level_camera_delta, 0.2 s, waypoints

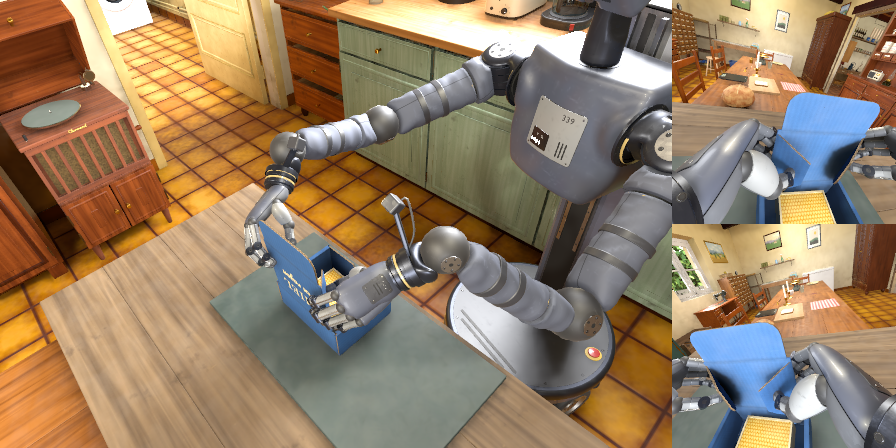R -156 596 569, 36 63 -69, -85 -9 -52, 22, tips 14 33 122, 21 68 124, 4 70 124, -13 69 122, -27 71 109. L -76 604 479, -63 64 44, 63 9 77, 23, tips 14 -31 122, 21 -69 124, 4 -70 124, -13 -69 122, -27 -70 109. Base. Camera 766, -6 68 73, 100 9 0

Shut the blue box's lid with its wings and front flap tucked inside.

R507498497497497493485t502511497i500489498m500494499r500494498l500495500 L497500507508503502491t502495499i500506499m500504500r500504499l500503500
